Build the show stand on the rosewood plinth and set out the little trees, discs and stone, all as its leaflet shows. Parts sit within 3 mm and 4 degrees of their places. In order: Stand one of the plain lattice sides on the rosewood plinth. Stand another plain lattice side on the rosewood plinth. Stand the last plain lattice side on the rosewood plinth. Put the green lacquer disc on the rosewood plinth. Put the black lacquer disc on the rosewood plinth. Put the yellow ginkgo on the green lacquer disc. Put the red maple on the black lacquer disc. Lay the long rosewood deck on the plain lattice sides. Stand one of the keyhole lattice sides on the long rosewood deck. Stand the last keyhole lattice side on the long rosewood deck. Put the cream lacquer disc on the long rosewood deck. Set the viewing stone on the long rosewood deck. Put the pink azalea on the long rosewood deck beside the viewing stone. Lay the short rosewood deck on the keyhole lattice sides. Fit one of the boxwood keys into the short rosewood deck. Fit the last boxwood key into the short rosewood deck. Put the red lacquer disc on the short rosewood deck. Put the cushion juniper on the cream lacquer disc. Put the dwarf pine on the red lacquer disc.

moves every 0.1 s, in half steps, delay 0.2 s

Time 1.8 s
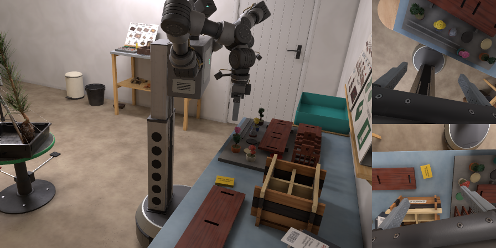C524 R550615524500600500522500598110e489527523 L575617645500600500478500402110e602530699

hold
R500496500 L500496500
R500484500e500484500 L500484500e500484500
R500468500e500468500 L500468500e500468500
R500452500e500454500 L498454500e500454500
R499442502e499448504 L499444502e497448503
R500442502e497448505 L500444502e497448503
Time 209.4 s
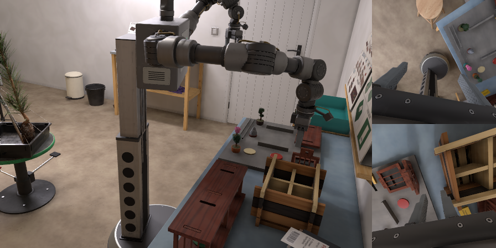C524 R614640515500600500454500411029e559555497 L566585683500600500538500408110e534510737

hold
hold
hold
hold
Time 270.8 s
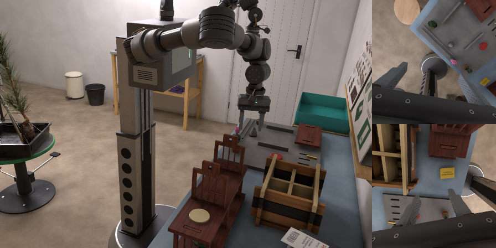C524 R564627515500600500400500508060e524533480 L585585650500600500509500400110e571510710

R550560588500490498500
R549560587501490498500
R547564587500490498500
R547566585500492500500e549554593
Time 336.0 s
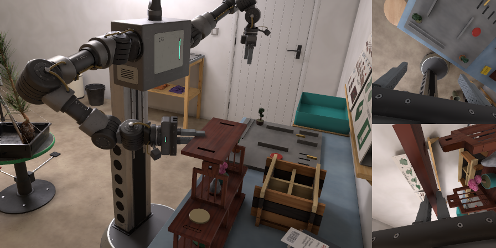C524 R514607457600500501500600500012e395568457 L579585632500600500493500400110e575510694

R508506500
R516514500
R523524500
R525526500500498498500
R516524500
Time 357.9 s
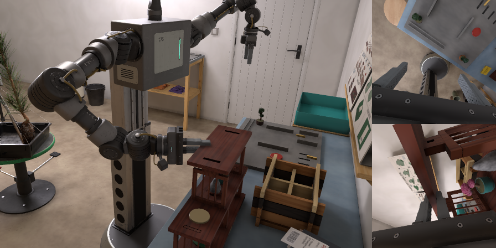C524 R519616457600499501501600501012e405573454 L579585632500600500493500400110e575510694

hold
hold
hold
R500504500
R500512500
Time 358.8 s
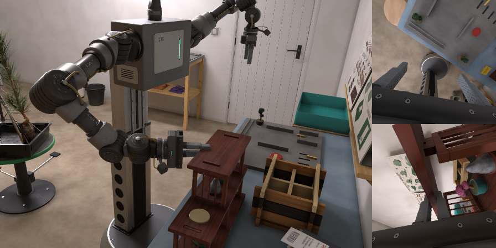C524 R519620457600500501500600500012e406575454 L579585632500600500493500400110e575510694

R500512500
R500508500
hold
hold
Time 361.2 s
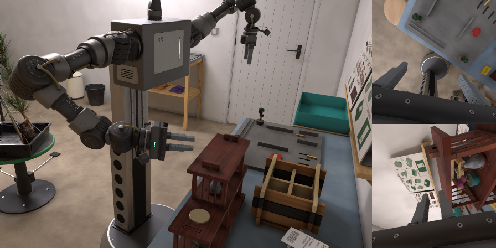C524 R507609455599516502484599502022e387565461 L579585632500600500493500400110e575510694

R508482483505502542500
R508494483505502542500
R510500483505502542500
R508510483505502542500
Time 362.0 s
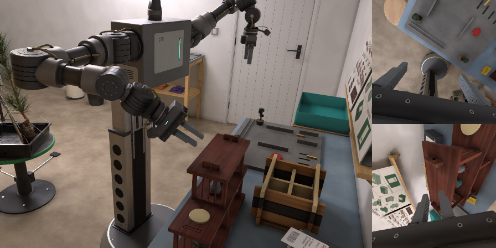C524 R510609449576565501435576510022e394559457 L579585632500600500493500400110e575510694

R506512484502504541500
R507508486502504541500
R507508486503504543500
R506504484503504543500
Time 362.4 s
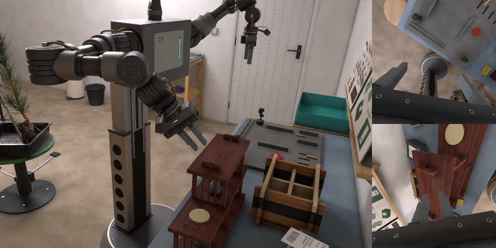C524 R511611446556583501418555513022e409554452 L579585632500600500493500400110e575510694

R504506484502506541500
R505504486500506541500e601448499
R503504487500504541500e605442506
R502500485500504541500e609440513
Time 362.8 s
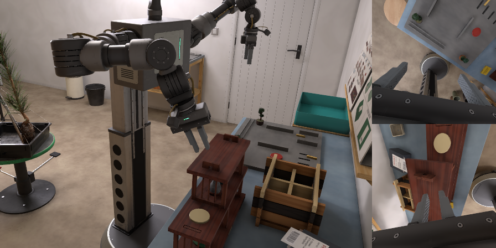C524 R512612443532595501406531517022e428546450 L579585632500600500493500400110e575510694

R503500487500506539500e604448519
R503498489498506533500e595450523
R501498489499504527500e576460524
R500498492501502518500e554472519
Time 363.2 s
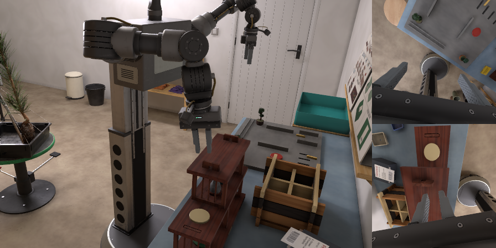C524 R513611440510600500402509520022e447535453 L579585632500600500493500400110e575510694

R499500494501502512500e536484513
hold
R500500498499500502500
R500500500
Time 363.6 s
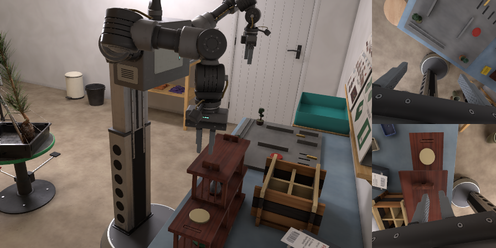C524 R513611439500600501402500521022e455531456 L579585632500600500493500400110e575510694

hold
hold
hold
hold
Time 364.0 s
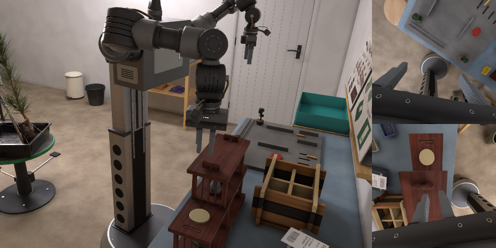C524 R513611439500600500402500521022e456531456 L579585632500600500493500400110e575510694

R500502500
hold
R500502500
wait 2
B500500502
B500500507
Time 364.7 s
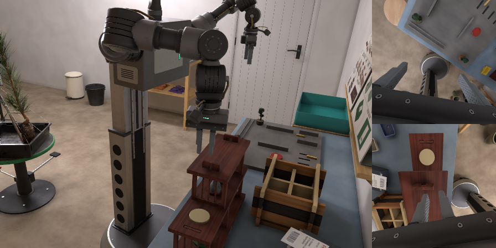C524 R513612439500600500402500521022e456532456 L579585632500600500493500400110e575510694

B501500515
B502500524
B503500533
R505498503 B503500542
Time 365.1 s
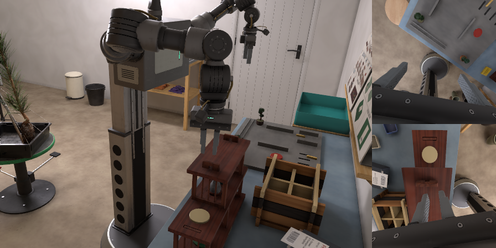C524 R521612442500600500401500516022e462532456 L578585637500600500498500400110e572510698

L501500504 B504500549
B504500555
R500500502 B504500562
L499500502 B505500568
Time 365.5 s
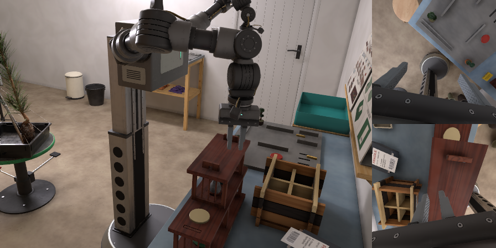C524 R547612453500600500400500502022e483532458 L574585655500600500512500401110e560510712

B506500572
B506500577
B506500582
R500498502 B506501585
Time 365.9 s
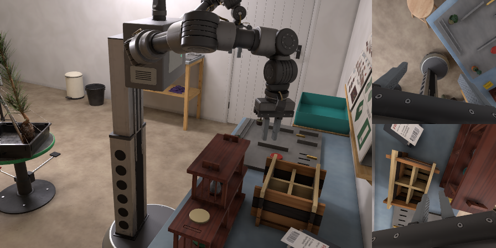C524 R575612471500600500401500484022e515532466 L565585674500600500530500405110e538510731

B506501586
B506501588
B507501588
B507501589
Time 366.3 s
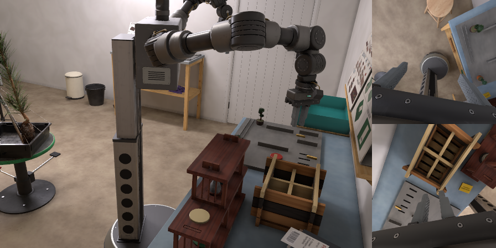C524 R610611508500600500409500458022e550532484 L545585701500600500555500416110e508510746

B507501588
B506501586
B506501581
B506501577
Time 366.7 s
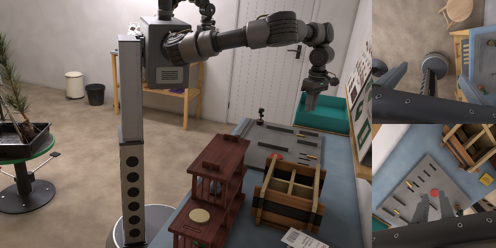C524 R632612549500600500423500437022e580532510 L522585720500600500574500433110e474510754

B505500573
B505500569
B505500562
R500500498 B504500556
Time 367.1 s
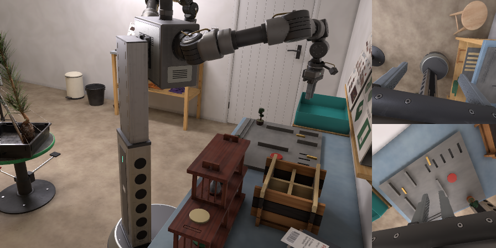C524 R642611585500600500437500422022e600532538 L499585730500600500586500449110e445510754

B503500549
R499500496 B503500542
B503500534
R501500496 L501500498 B502500526
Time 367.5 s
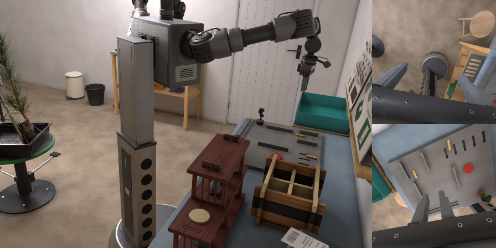C524 R645612608500600500447500415022e610532559 L485585734500600500592500460110e425510750

L504500499 B501500517
R501500496 B501500509
hold
L501498498
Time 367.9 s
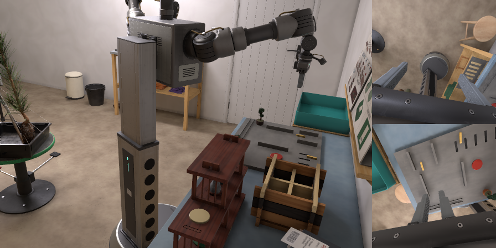C524 R645612618500600500452500412022e613532567 L478585735500600500594500465110e418510748

hold
R500500500
hold
hold
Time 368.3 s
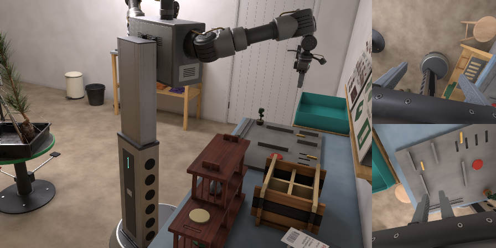C524 R645612617500600500452500412022e613532567 L479585735500600500594500465110e418510748

R500488500
R502482500e495482503
R507504504e497488511
R515544509e503512520
R519580512
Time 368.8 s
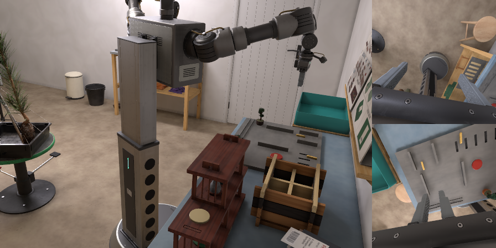C524 R646611618500600500452500412022e612530568 L479585735500600500594500465110e418510748

R524598512
R526610512
R526610512
R521608511
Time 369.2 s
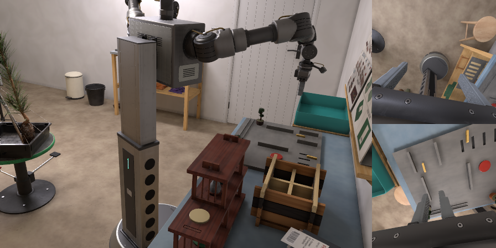C524 R650628620499600500452499412022e615539574 L479585735500600500594500465110e418510748

R520608513501498498500
R522608513
R522608513
R523606511
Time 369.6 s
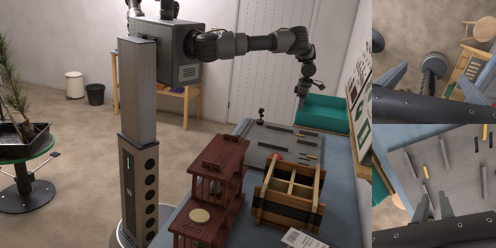C524 R654649622500600500453500412022e616554581 L479585735500600500594500465110e418510748

R521600509
R517586508
R512568507
R508546506
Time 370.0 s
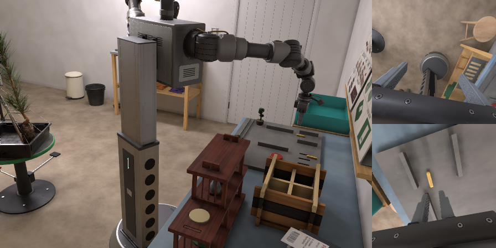C524 R658669624500600500453500412022e614569591 L479585735500600500594500465110e418510748

R505528503
R502514500
hold
hold
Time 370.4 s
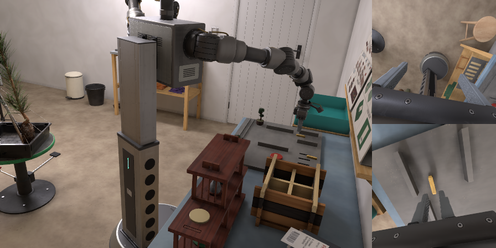C524 R659676625500600500453500412022e612576595 L479585735500600500594500465110e418510748

hold
hold
hold
R500498502
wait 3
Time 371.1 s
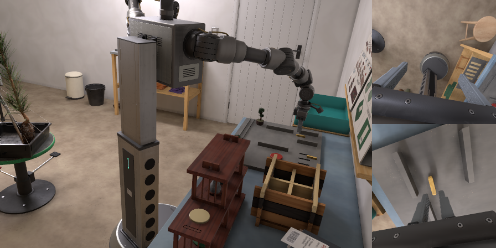C524 R659676625500600500453500412022e612576596 L479585735500600500594500465110e418510748

R498508500
R496518501
R497530503
R497534503498500500500
R498530500
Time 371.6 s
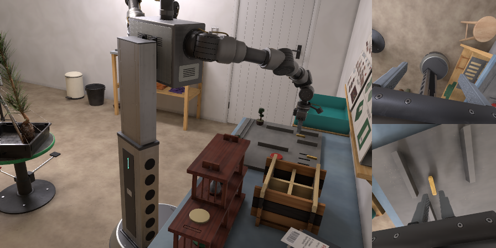C524 R659678625500600500453500412022e611579597 L479585735500600500594500465110e418510748

R498520500
R500510500
hold
hold
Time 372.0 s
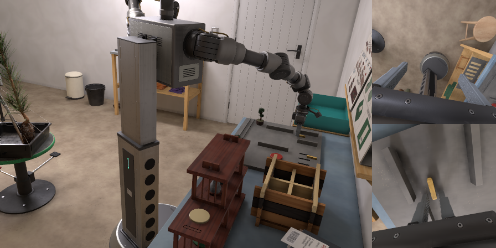C524 R659683626500600499453499412022e608583600 L479585735500600500594500465110e418510748

R501500498500500500478
hold
R500500500
hold
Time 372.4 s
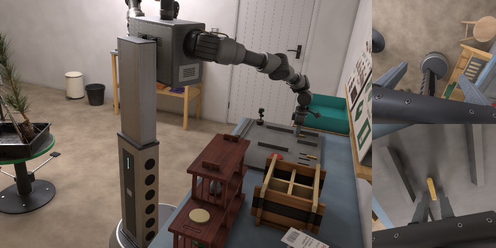C524 R659683625500600499453499412016e608584600 L479585735500600500594500465110e418510748

hold
hold
R500486500
R500472498500496500500
R494458491500488500500
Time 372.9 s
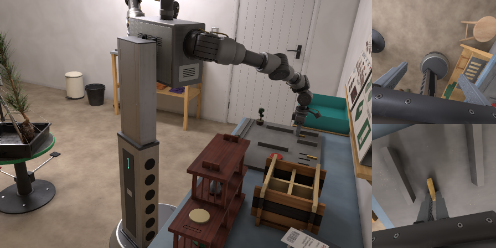C524 R659683626500600499453499412009e609583600 L479585735500600500594500465110e418510748

R487452483500476502500e523450447
R482450478500466502500e523450438
R479454474500462502500
R477458475500460500500
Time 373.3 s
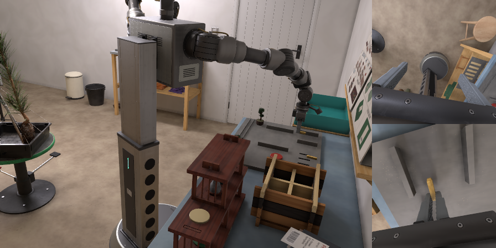C524 R657675624500600500463500407009e613574591 L479585735500600500594500465110e418510748

R477460475500460500500
R477460475500458500500
R477460475500460502500
R477458475500460502500e506470451
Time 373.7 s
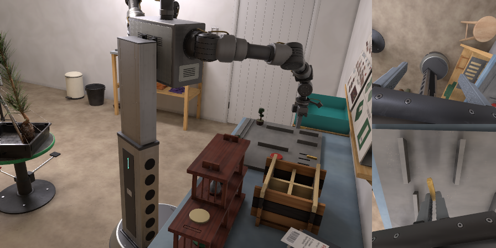C524 R653666618500600500493500400009e616564579 L479585735500600500594500465110e418510748

R479460474500460502500
R478460472500458500500
R478460472498458500500
R477460475498460500500
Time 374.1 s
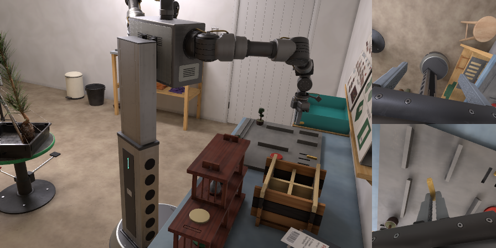C524 R649659614500600500517500401009e617558570 L479585735500600500594500465110e418510748

R478460477500460502500
R477460475500460502500
R479460474500460502500
R479460474500460500500e494482460
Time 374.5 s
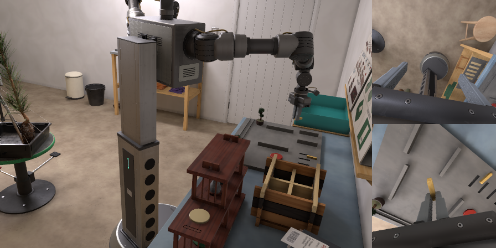C524 R644651609500600500544500410009e616551562 L479585735500600500594500465110e418510748

R479460474500460500500e493486458
R479462474500460500500e492482463
R479464474500460500500
R479466474498460500500
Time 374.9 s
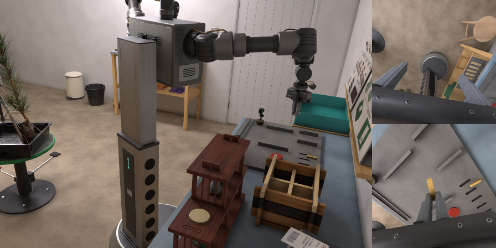C524 R640643604500600500567500425009e615547554 L479585735500600500594500465110e418510748

R479466474498460500500
R479466474500460502500
R477466475500460502500
R477466475500460502500
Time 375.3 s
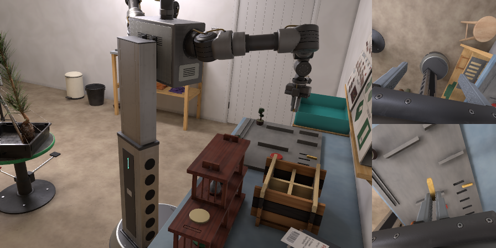C524 R636636599500600499584499446009e613543547 L479585735500600500594500465110e418510748

R477466475500458500500
R479466474500460500500e485472473
R479466474498460500500e485474473
R477466475498460500500e484478471
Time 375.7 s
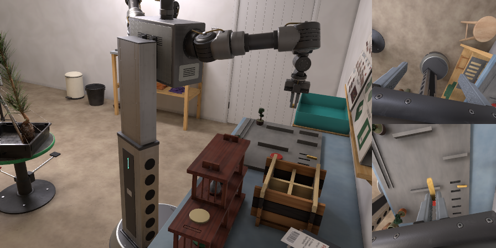C524 R632630594500600500596500472009e610540540 L479585735500600500594500465110e418510748

R477466475500458500500
R479466474500458502500
R479466474500460502500
R479468474498460500500
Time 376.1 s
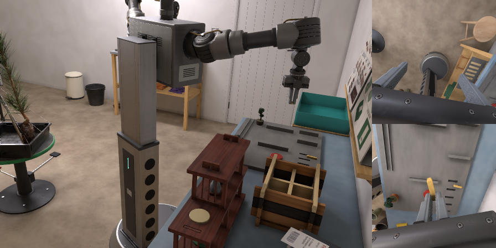C524 R627622589500600500600500503009e607536534 L479585735500600500594500465110e418510748

R479468474500460500500
R478466477500460500500
R479468476500462500500
R482472480498466500500e487486481
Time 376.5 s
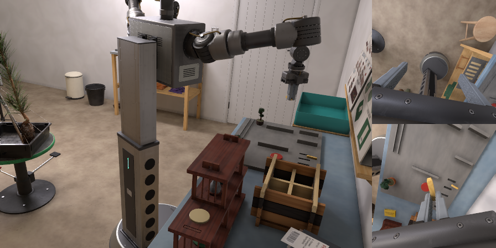C524 R624617584500600500596500527009e604536527 L479585735500600500594500465110e418510748

R485478483499474502500e488484486
R489484488499482502500e490482492
R494492493500488500500e492490494
R497496497
